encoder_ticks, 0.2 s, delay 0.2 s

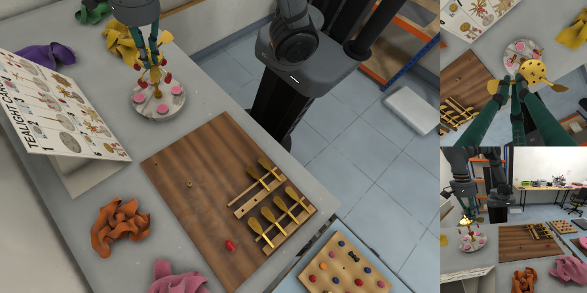R joints -25 61 21 87 -26 85 114, 498 -161 233, -1 -3 -100, 11 -99 3, 15. Torso joints 714. Base. Camera 708 310 700, -35 -29 -89, -75 66 8
1764,2743,2289,3034,1747,3015,3342,15,714,0,0,2048

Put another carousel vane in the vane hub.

1762,2741,2297,3034,1745,3010,3350,8,714,0,0,2048
